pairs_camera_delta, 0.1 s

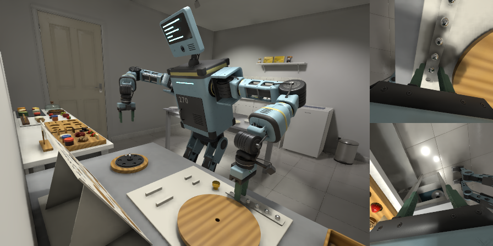R -399 -19 1206, -5 97 25, 77 -12 62, 70. L 208 267 654, -4 97 25, -72 14 -67, 34. Base. Camera 1237, 5 -97 -25

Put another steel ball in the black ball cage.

R: position x=+0 y=+0 z=+0 | L: position x=+0 y=+0 z=+0 grip=-23 | base forward=+0 left=+0 turn_left=+0.0
